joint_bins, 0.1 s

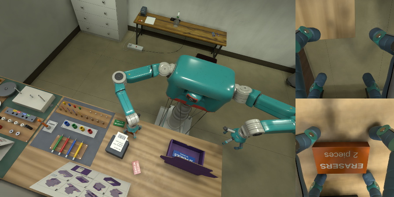R joints 63 70 -64 104 85 -82 8, 458 -341 12, 0 0 -100, 78 62 0, 85, tips 0 -49 123, 49 0 123, 0 49 123, -50 0 123. L joints 107 82 -83 128 -66 86 -70, 350 266 205, 1 0 -100, -72 -70 0, 86, tips 0 50 123, 50 0 123, 0 -50 123, -49 0 123. Torso joints 365. Base. Camera 793 -191 1077, -51 -11 -85, -34 94 8

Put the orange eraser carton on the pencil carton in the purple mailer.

128 128 128 128 128 128 128 137 128 133 128 123 128 128 128 123 128 133 128 128 128 128 128 128 128 128 128 175 128 128 128 128 128 128 128 128 128 128 128 128 128 128 128 128
